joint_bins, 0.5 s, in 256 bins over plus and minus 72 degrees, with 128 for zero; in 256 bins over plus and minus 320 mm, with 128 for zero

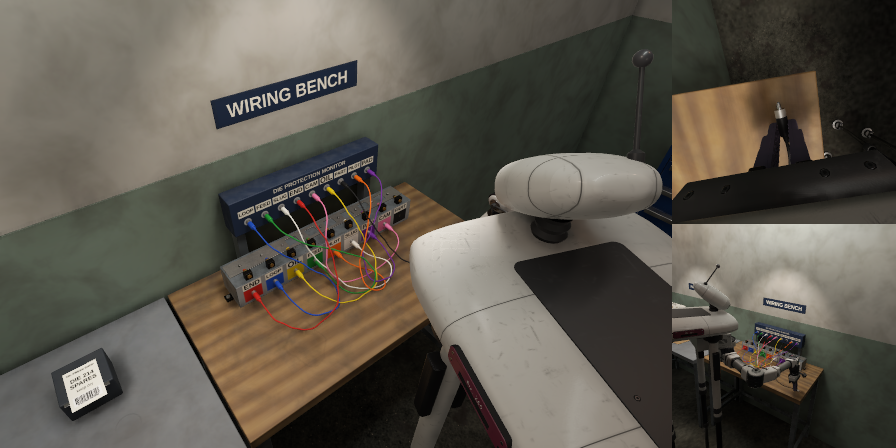R joints 92 91 -93 109 -101 85 82, 633 -325 898, 8 -16 -98, -90 -43 0, 13. Torso joints 657. Base. Camera -212 439 1872, 73 -19 -65, -26 -97 -1

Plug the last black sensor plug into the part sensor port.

121 132 138 144 138 129 92 1 127 128 128 128
